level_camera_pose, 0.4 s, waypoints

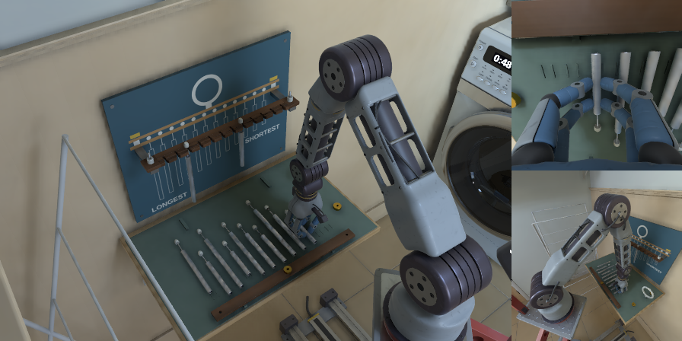R 129 1151 900, 0 100 1, -83 0 -56, 8, tips 19 -12 146, 18 12 146, -18 12 146, -18 -12 146. Base. Camera 1165, -1 71 70, 100 1 0
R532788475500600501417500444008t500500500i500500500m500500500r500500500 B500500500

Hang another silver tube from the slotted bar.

R531782476500600501417500444000t500504498i500493497m500491497r500508497
